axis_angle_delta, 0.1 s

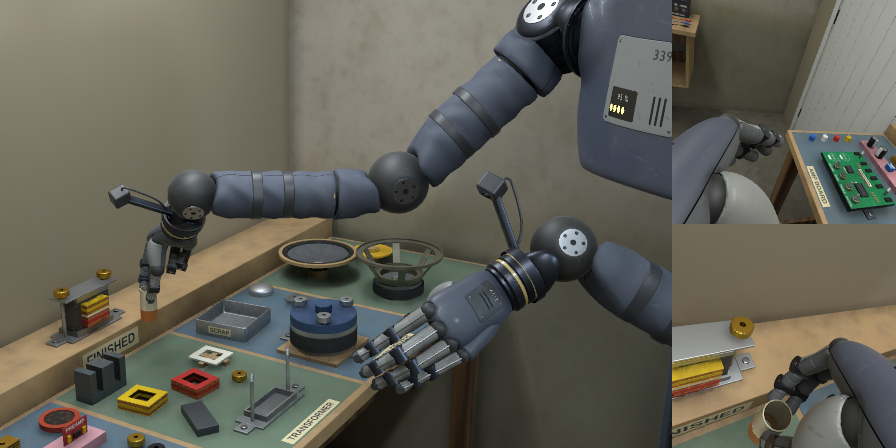R 634 -507 118, 24 -5 -97, -21 -98 0, 21, tips 16 27 125, 24 64 126, 6 62 125, -10 42 56, -22 42 51. L 529 58 243, 53 -60 -60, -78 -62 -7, 96, tips 15 12 123, 21 -106 124, 4 -106 125, -13 -107 122, -28 -104 102. Camera 1009 851 678, -44 -84 -31, -89 46 1

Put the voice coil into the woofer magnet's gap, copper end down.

right position: -2.1 -0.2 3.1; rotation: -0.19 -0.98 0.03 3.4; gripper: 0.6; thumb: 0.1 0.8 -0.2; index: -0.1 -0.4 -0.1; middle: 0.0 -0.2 -0.1; ring: 0.0 -0.1 0.1; little: 0.0 0.0 0.0
left position: 0.0 0.0 0.0
